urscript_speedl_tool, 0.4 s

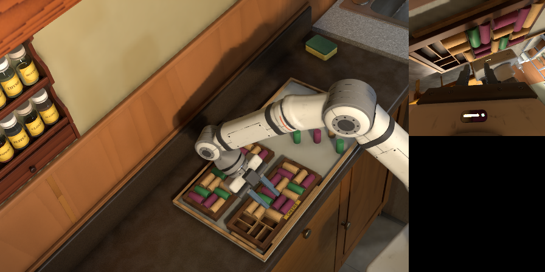R 4 1181 815, 58 77 -27, 68 -28 67, 33. Base. Camera 2174, -11 74 66, 99 14 0

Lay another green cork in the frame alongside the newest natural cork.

speedl(in_tool([0.048, 0.119, -0.014, 0.15, 0.58, 0.32]), a=5)
rq_move(179)
set_base([0.000, 0.000, 0.000])
